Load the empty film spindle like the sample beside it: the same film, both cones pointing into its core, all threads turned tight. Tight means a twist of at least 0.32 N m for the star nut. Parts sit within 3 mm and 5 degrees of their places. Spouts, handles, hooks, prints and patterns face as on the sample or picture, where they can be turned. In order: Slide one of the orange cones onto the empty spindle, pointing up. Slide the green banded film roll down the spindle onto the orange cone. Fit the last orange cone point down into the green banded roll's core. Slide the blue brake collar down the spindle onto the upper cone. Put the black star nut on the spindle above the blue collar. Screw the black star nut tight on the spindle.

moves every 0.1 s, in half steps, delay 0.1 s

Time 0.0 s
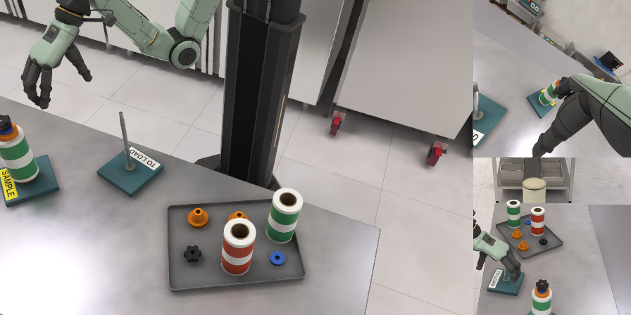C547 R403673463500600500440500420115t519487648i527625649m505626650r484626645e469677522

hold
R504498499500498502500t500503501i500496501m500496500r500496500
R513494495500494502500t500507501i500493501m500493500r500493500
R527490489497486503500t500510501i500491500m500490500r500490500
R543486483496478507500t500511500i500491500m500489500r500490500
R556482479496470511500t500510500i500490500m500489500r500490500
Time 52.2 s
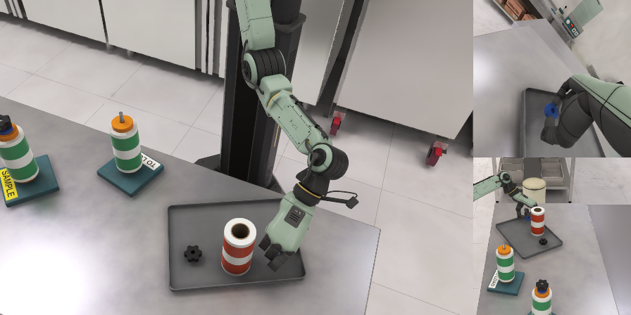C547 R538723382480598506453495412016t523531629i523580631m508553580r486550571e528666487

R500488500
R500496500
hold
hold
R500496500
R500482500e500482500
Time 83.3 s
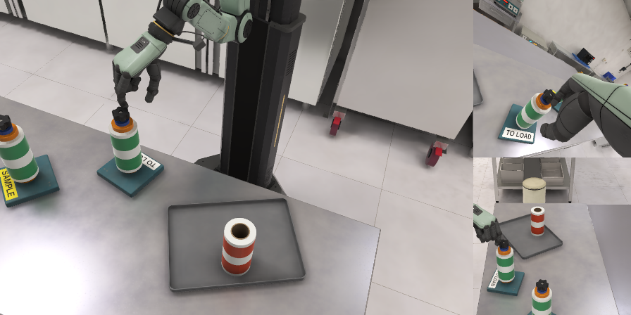C547 R450675457489599491423485438029t519522649i519588650m508552589r487548580e508670549

R522502472
R513500468
R502500464i500502501
R491502465i500503501
R482500471i500505501
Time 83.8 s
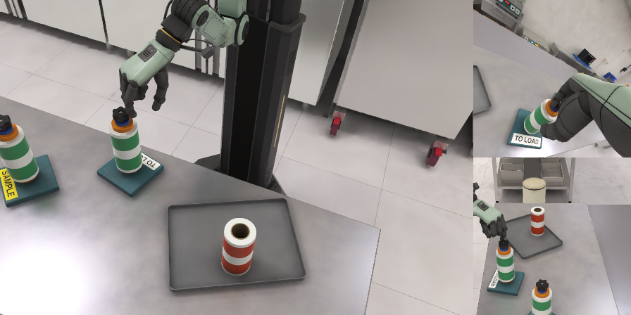C547 R453675449489599491423486438028t519522649i520586650m508552589r487548580e505671543

R472500478i499505500
R466500487i499506500
R465500499
R470498508i499500500
R472500516
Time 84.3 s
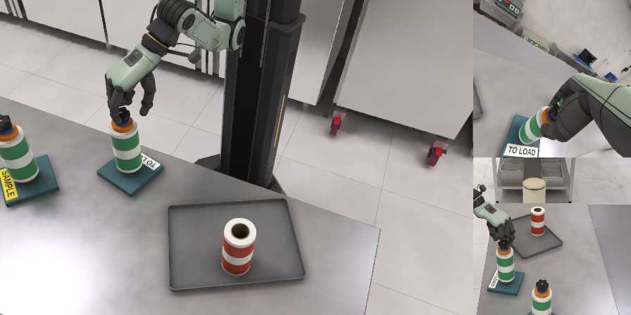C547 R445675446489599491423486437031t519522649i520593650m508552589r487548580e502670538

R476500524
R483500531i500496499
R491500533
R497500532
R495500523i500494500
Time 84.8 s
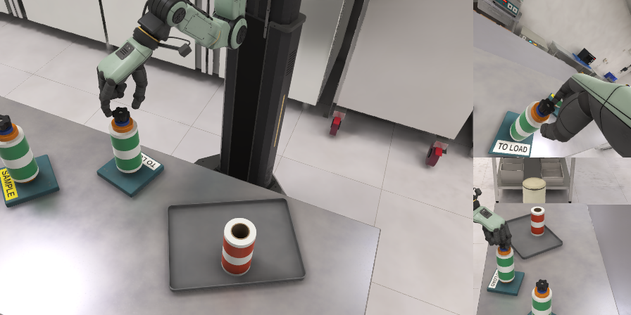C547 R440675453489599491423486438032t519522649i519594650m508552589r487548580e504671542

R490500510i501494500
R490500488
R497500469i500501500
R505500460
R512500466
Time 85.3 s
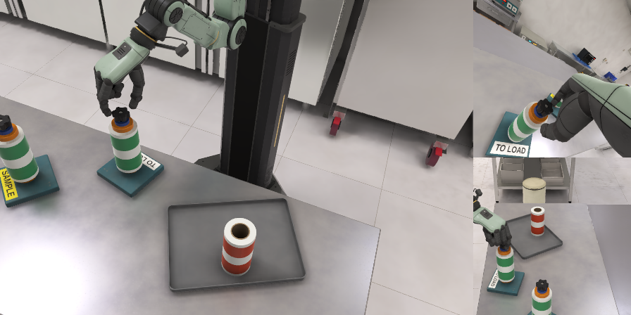C547 R439675449489599491423486438030t519522649i520590650m508552589r487548580e502670538

R511500480
hold
hold
hold
R500500500
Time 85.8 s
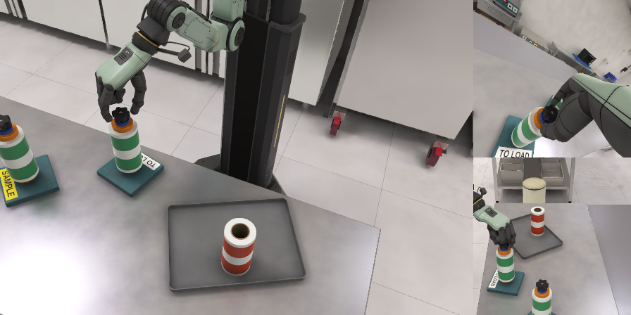C547 R441675446489599491423486438030t519522649i519590650m508552589r487548580e501670537

hold
R502500502
R507498508
R507498514
R501500523
